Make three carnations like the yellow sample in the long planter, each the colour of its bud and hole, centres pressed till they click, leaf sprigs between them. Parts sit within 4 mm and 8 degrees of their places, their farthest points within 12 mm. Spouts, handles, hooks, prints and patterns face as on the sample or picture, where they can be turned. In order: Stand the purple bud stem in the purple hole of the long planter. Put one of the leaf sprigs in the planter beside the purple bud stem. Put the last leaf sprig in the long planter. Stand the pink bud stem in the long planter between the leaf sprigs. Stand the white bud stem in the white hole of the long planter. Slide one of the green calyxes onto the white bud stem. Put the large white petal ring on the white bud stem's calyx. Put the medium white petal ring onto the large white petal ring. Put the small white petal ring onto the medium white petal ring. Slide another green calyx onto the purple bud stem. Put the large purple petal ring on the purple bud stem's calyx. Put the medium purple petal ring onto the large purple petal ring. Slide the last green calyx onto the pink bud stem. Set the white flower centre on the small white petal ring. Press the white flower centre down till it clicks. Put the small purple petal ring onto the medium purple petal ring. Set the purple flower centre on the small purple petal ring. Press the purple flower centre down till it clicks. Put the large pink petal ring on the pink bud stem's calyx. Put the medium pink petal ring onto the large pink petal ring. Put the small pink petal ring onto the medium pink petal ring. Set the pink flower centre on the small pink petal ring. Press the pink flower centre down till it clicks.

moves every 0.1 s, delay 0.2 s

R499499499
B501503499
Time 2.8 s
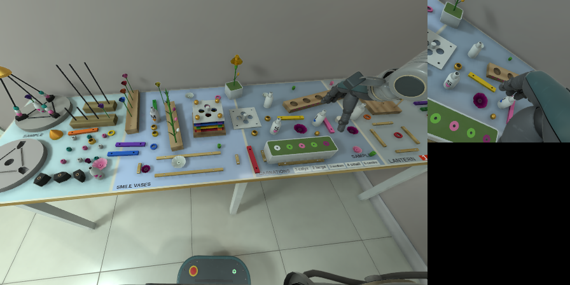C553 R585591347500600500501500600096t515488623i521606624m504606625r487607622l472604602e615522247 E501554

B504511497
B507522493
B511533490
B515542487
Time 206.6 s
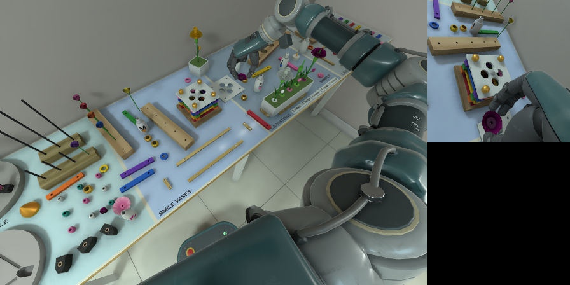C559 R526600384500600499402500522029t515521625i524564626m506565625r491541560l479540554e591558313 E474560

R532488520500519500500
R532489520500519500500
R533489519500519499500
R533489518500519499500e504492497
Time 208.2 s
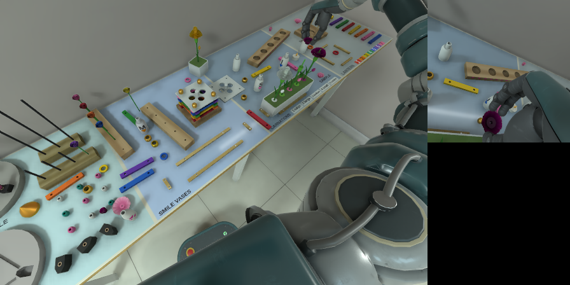C559 R587587412499600499477500597029t515521625i524564626m506565625r490542559l478540553e596551308 E474560

R538503504500519499500
R529504502501515499500
R513503500
R502502499500502499500
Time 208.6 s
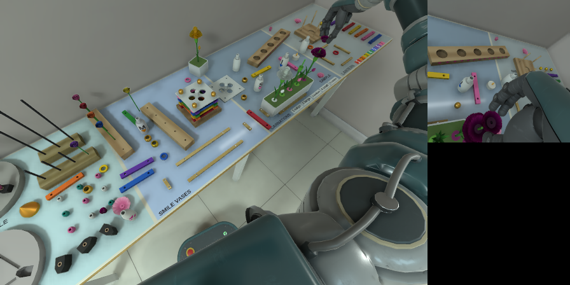C559 R603588414498600500503500600029t515521625i524564626m506565625r490542559l478540553e595551309 E474560

hold
R498499498
hold
hold
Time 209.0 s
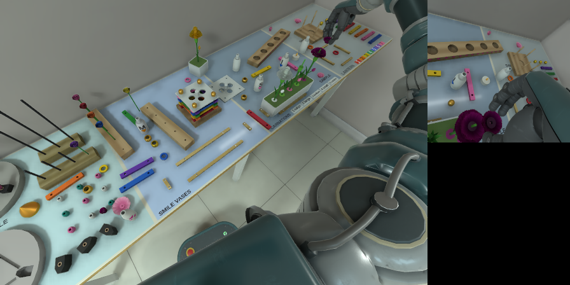C559 R604589414499600500505501600029t515521625i524564626m506565625r490542559l478540553e595551309 E474560

hold
hold
R498498497
hold
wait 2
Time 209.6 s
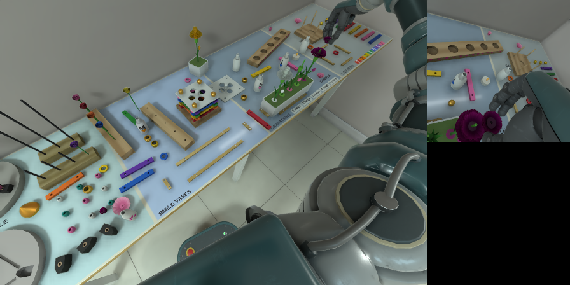C559 R603589414499600500505500600029t515521625i524564626m506565625r490542559l478540553e595551309 E474560

R495505497501500501500t500508499m500498500
R491511496502500502500
R494512496
R498510497
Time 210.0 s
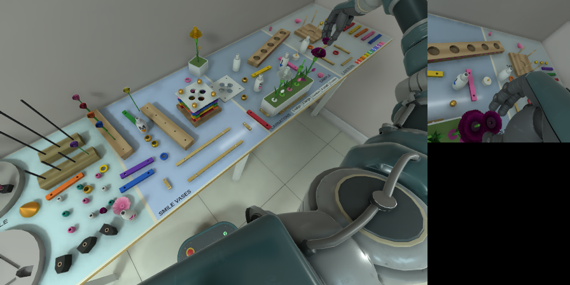C559 R601591414498600501505499600029t515521625i524564626m506565626r490542559l478540553e596552307 E474560

R498509498
R499508499
R499504498
R499501498
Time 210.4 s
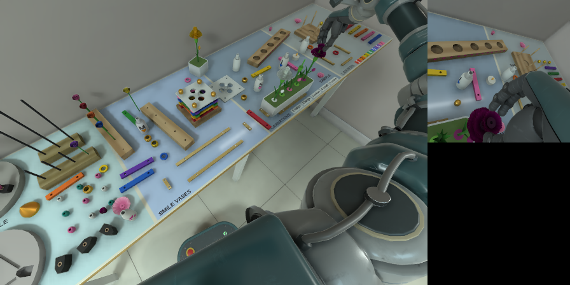C559 R601596414497600501505499600029t514521625i524564626m506565626r490542559l478540553e597553306 E474560

hold
hold
R499500498i499496499
R499502498t501503500i500498500m500499500
R499502498t500499500i500501500m500501500
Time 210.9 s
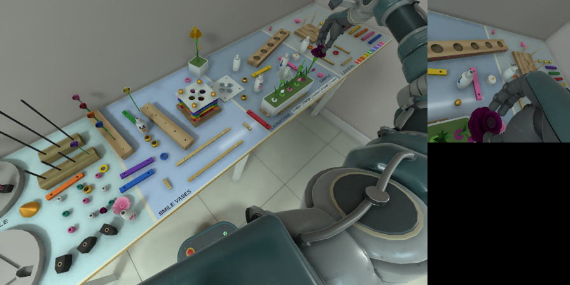C559 R601596414497600501505499600029t514521625i524564626m506565626r490542559l478540553e597553306 E474560

R499501498t500499500
Rt500498500i500502500m500502500
Rt500498500i500502500m500503500
R500497498t500496500i500504500m500504500
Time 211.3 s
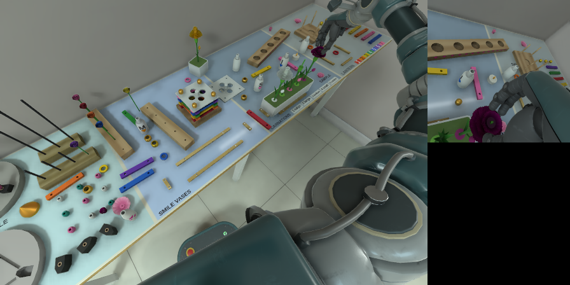C559 R601598414497600501505499600032t514519625i524565626m506566626r490542559l478540553e597553306 E474560

R500494498t500493499i500512499m500510499r500499503l500500502
R499489499t501496499r500499505
R495485498500499500500t501500500i499507500
R479483494500496499500t501503500i499502500m500502500r500499503l500500502
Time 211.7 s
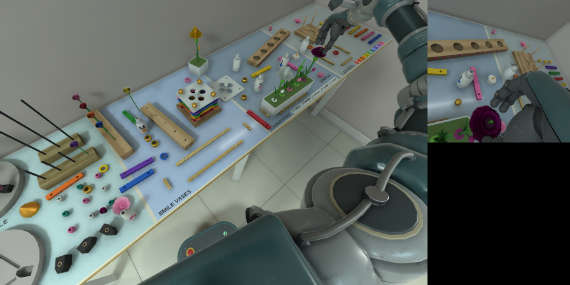C559 R601595414497600501505499600047t514513624i524575625m506575625r490541561l478540555e597553306 E474560

R461482489500492499500r500500502e505493495
R451486485500490500500r500500502
R448492483500490500500l501500502
R448498482500490500500
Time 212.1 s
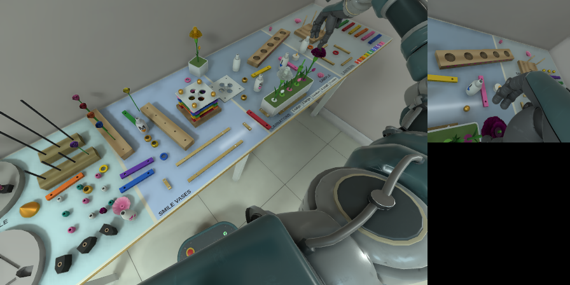C559 R587589410498600501495499600046t515516624i523577625m506577625r490541565l478540557e599550304 E474560

R449500481500490500500
R450501479499490500500l500499501
R450502477499490500500
R451503475500490501500
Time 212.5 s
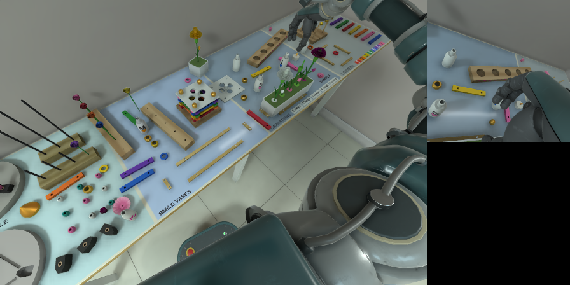C559 R565589403499600501480499598046t515516624i523577625m506577625r490541566l479540558e600550302 E474560

R452504473500490501500l501500501
R454505471500490500500
R454505471500490500500
R455506470499490500500
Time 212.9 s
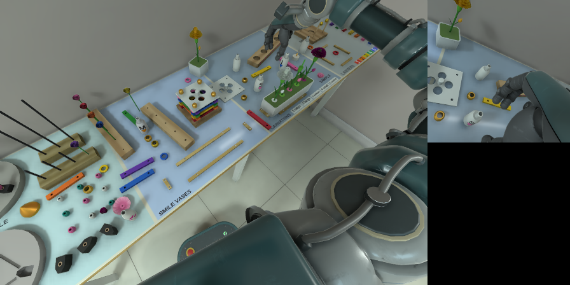C559 R544591392498600501465499594046t515516624i523577625m506577625r490541566l479539560e600551302 E474560

R456507468499490500500
R457508466500490500500
R458508466500490500500
R458509465500490500500e494503508
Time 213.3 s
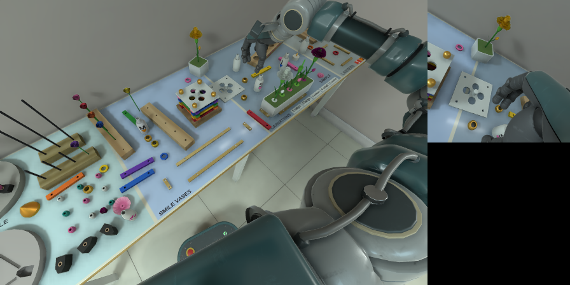C559 R525594379499600500452499588046t515516624i523577625m506577625r490541566l479539560e599552304 E474560

R459509465500490500500e493502509
R460509464500490500500
R461510463500490500500
R461510462500490500500
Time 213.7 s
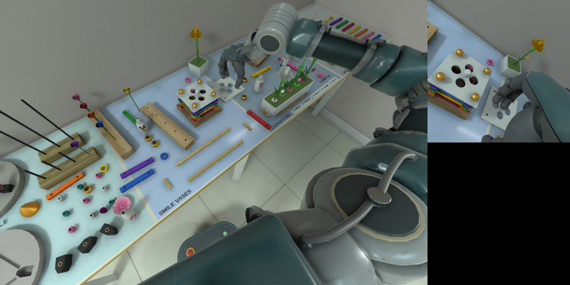C559 R505599362499600500438500578046t515516624i523577625m506577625r490541566l479539560e596554308 E474560

R461510462500490500500
R461510462500490499500
R461510462500490499500
R461510462500490500500
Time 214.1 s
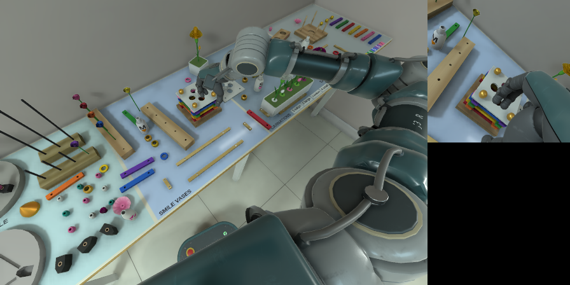C559 R490603349500600500428500569046t515516624i523577625m506577625r490541566l479539560e588559316 E474560

R462510462500490500500e471511519
R462510462500491500500
R462509461500493500500
R462509461
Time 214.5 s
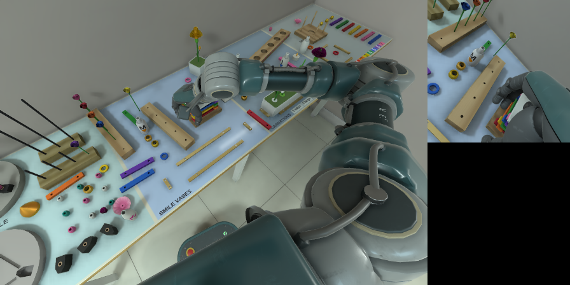C559 R471608331500600500418500557046t515516624i523577625m506577625r490541566l479539560e575565325 E474560

R462510462500499500500
R461509462
R461509462
R461508462e444516505
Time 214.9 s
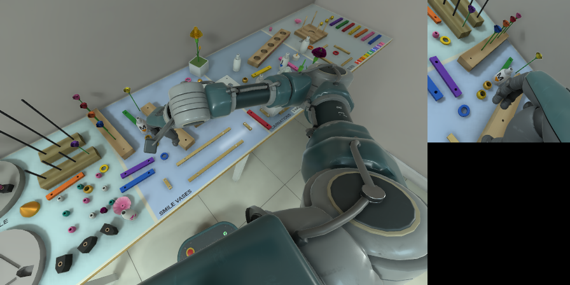C559 R454612315500600500417500555046t515516624i523577625m506577625r490541566l479539560e554574332 E474560

R461508462e443514501
R461507464e443514496
R460508464e443513491
R460507464e444511487
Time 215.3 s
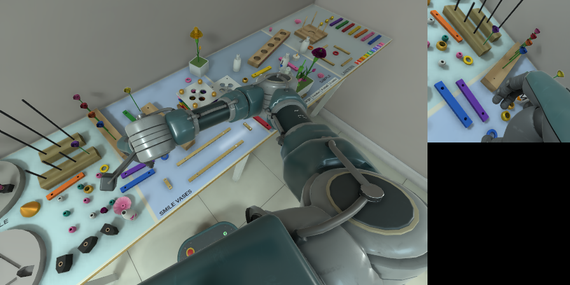C559 R438616299500600499417501556046t515516624i523577625m506577625r490541566l479539560e529581332 E474560

R459507464e446509484
R459507465
R459508465
R460512467
